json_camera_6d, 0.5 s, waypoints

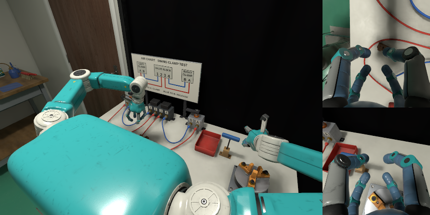R 385 124 698, 25 1 97, 57 81 -16, 37, tips 0 -25 123, 25 0 123, 0 25 123, -25 0 124. L -137 64 896, -16 78 61, -34 -62 71, 33, tips 0 24 122, 21 0 122, 0 -22 121, -22 0 121. Base. Camera 719, -4 -83 -55
{"right": {"position": [0.385, 0.124, 0.698], "rotation": [0.782, -0.592, -0.195, 0.572, 0.806, -0.155], "gripper": 0.037, "thumb": [0.000, -0.025, 0.123], "index": [0.025, 0.000, 0.123], "middle": [0.000, 0.025, 0.123], "ring": [-0.025, 0.000, 0.124]}, "left": {"position": [-0.137, 0.064, 0.896], "rotation": [-0.928, 0.094, -0.360, -0.337, -0.622, 0.707], "gripper": 0.033, "thumb": [0.000, 0.024, 0.122], "index": [0.021, 0.000, 0.122], "middle": [0.000, -0.022, 0.121], "ring": [-0.022, 0.000, 0.121]}, "base": [0.000, 0.000, 0.000]}

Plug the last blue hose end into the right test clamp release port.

{"right": {"position": [0.385, 0.124, 0.698], "rotation": [0.782, -0.592, -0.195, 0.571, 0.806, -0.155], "gripper": 0.037, "thumb": [0.000, -0.025, 0.123], "index": [0.025, 0.000, 0.123], "middle": [0.000, 0.026, 0.123], "ring": [-0.025, 0.000, 0.124]}, "left": {"position": [-0.148, 0.037, 0.916], "rotation": [-0.970, -0.235, -0.063, 0.142, -0.756, 0.639], "gripper": 0.037, "thumb": [0.000, 0.025, 0.122], "index": [0.025, 0.000, 0.123], "middle": [0.000, -0.026, 0.123], "ring": [-0.025, 0.000, 0.123]}, "base": [0.000, 0.000, 0.000]}
